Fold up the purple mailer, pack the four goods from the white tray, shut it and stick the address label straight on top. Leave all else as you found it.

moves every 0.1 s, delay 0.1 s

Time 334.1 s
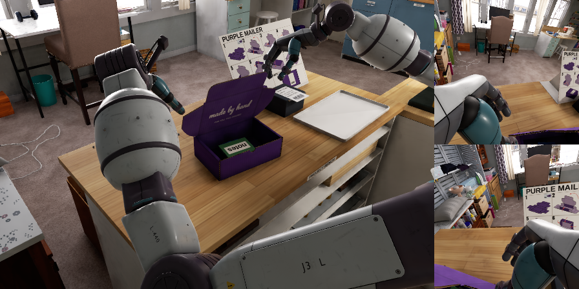C535 R546608509456577453440515579040t522528653i530588654m506588655e688608482 L469608452558576529559485421039t521472653i530412654m505412654e490611318

R490463487508508503500t500491500i500509500m500510500 L495512497516503490500t501493499i500504500m500502500
R488468485507507503500t500489500i500510500m500510500 L495511497517503490500t500499500i500501500
R480479484505504502500t500489500i500511500m500510500 L496512498517503490500t500498500i500502500
R474492483502502501500t500489500i500511500m500510500 L496512499516503490500t500502501
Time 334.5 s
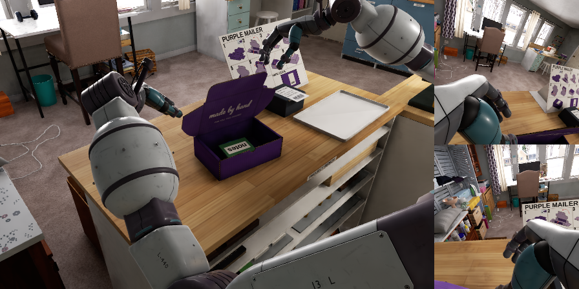C535 R542593504448579467449503586062t521517653i530599655m506600655e683606484 L468612451569559542553497416033t522468653i530414654m506415654e498623315

R481499489i500507500 L496513500516504489500
R492499496 L496512500517504489500
L497512500516503490500
L498511500516503490500
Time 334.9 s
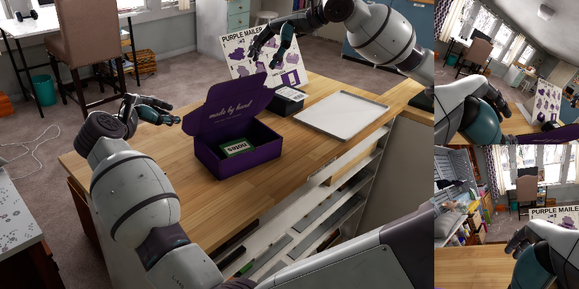C535 R535592500448579468450502587079t521508653i530608655m506608655e677607484 L467616452579536550550511414034t522469653i530415655m506415654e507632319

L498511500516504490500
L499512502516504490500t500498500i500502500m500501500
L508511507513503491500t500499500i500501500m501500500
L521510514509502493500t500494499i500504499m500502500
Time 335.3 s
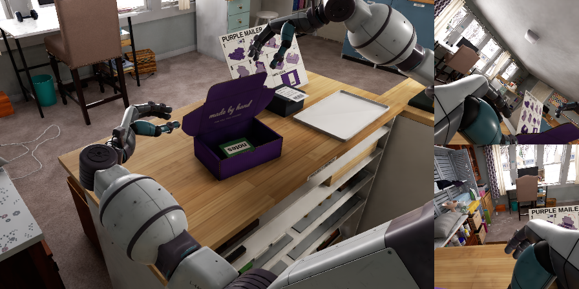C535 R535592500447579468450502587080t521508653i530608655m506608655e677607484 L466619452585513552548524416032t522468653i530416655m506415654e516638329

R501500500 L532506519505501497500t500498500i500502500m500501500
L538503521t500496500i500503500m500504500
L538501521t500497500i500504500m500505500e517511503
L535503520t500496500i500505500e515510503
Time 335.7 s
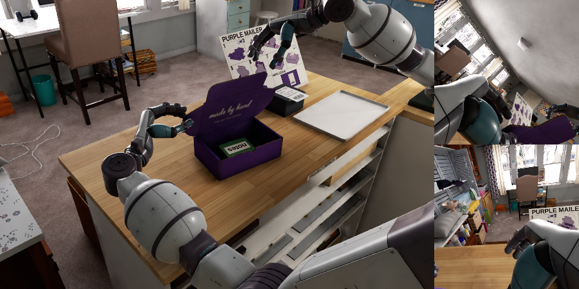C535 R535592500447579468450502587080t521508653i530608655m506608655e677607484 L480621460586506551548528417025t522464653i530419654m506418654e524644332

L529503518t499496500i500504500m500505500e514508504
L524503514t499496500i500504500m500505500
L514500508t500499500i500501500m500501500
Lt501493498i500505499m500502499
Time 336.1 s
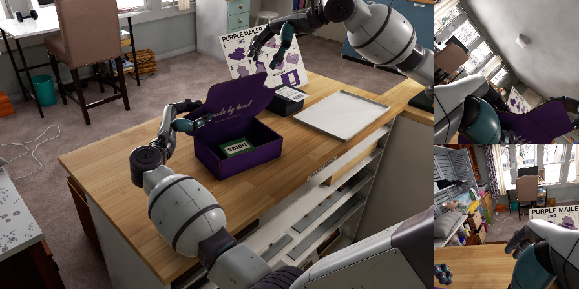C535 R535592500447579468450502587080t521508653i530608655m506608655e677607484 L492622467586506551548527417014t521460653i530425654m506424654e529647334

Lt500501500i501500500m500500501
Lt500496499i500503499m500502500
Lt499502501i500499501m500501500
Lt500498501i500503501m500504500
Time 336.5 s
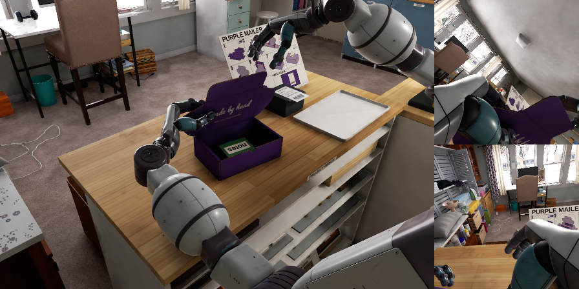C535 R535592500447579468450502587080t521508653i530608655m506608655e677607484 L492622468586506551548527417010t521457652i530427654m506425654e529647334

Lt500498501i500503501m500505500
Lt500496500i500506500m500505500
Lt500495500i500507500m500505500
Lt500495500m500505500
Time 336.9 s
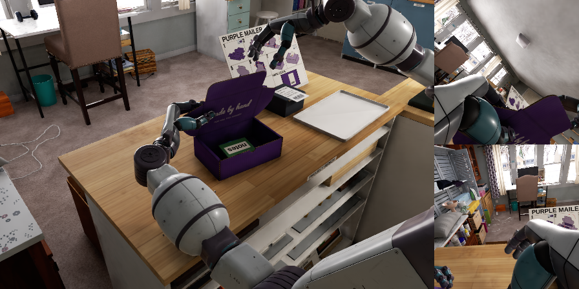C535 R535592500447579468450502587080t521508653i530608655m506608655e677607484 L492622468586506551548527417002t521454653i530432655m506431655e529647334

Lt500498500i500503499m500501500
Lt501489496i499508496m500503498
Lt502480492i499513494m500505496
Lt503476490i499517493m501507496
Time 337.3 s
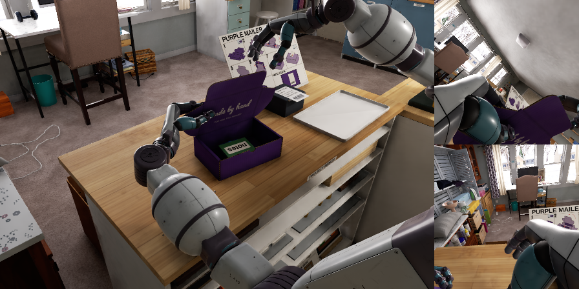C535 R535592500447579468450502587080t521508653i530608655m506608655e677607484 L492622468586506551548527417000t521452653i530434655m506433654e529647334

hold
Lt503477491i499517493m501507497
L498500502498500498500
L497501505495500497500
L495501507491500495500
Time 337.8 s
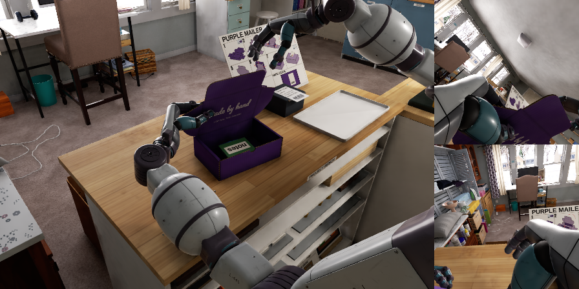C535 R535592500447579468450502587080t521508653i530608655m506608655e677607484 L492622469586506551548524416000t522452653i529434655m506433654e528646334

L494501509489500493500
L493501510488500493500
L493501511487500493500
L493502511487500493500
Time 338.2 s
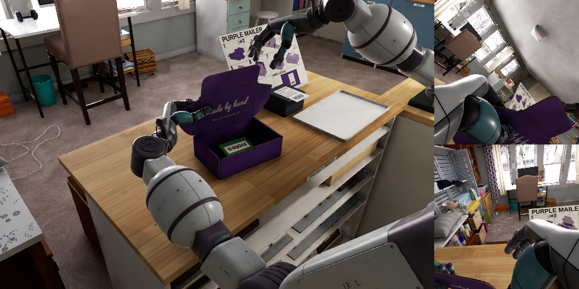C535 R535592500447579468450502587080t521508653i530608655m506608655e677607484 L489621472587505550550504413000t521452653i529435655m507433654e522642334

L494502509488500494500
L496504506492500496500
L498506502
L500506500
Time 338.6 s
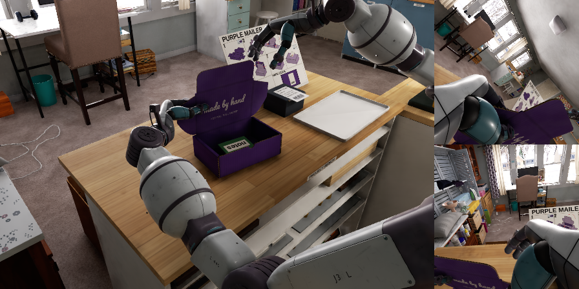C535 R535592500447579468450502587080t521508653i530608655m506608655e677607484 L488621475587504549549492413000t522452653i529435655m507432654e518639335

hold
hold
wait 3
R498500502
hold
